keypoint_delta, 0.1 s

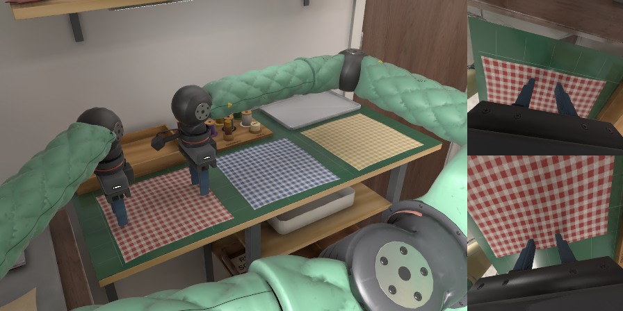R -102 549 771, 0 100 0, -48 0 88, 40. L -273 549 671, 0 100 0, -48 0 88, 40. Base. Camera 574, -2 52 85, 100 4 0

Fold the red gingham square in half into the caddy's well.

R501508500 L499507499501500501501500501 B500500500
